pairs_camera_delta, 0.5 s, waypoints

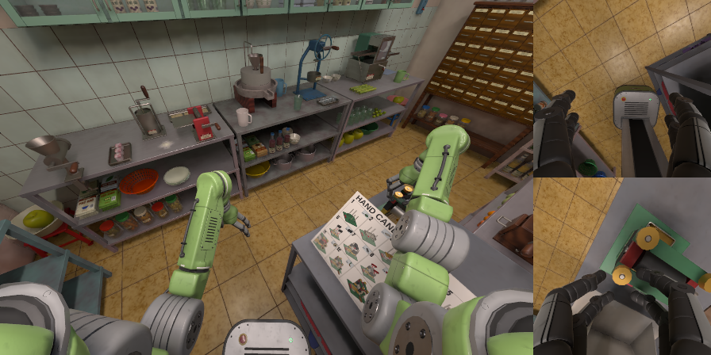R 500 75 673, 0 69 72, 88 34 -33, 41, tips 17 -30 146, 18 27 146, -18 20 147, -18 -20 147. L -144 197 672, 0 69 72, 100 1 -1, 126, tips 18 74 147, 18 -74 147, -18 -74 147, -18 74 147. Base. Camera 710, 0 -69 -72

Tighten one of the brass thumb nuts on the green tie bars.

R: position x=+2 y=-7 z=-13 rotation rx=-0.1 ry=-1.4 rz=-1.3 grip=-4 thumb thumb_x=+1 thumb_y=+2 thumb_z=+1 index index_x=+0 index_y=-1 index_z=+1 middle middle_x=+0 middle_y=+6 middle_z=+0 ring ring_x=+0 ring_y=-6 ring_z=+0 | L: position x=-1 y=+0 z=-1 | base forward=+0 left=+0 turn_left=+0.0
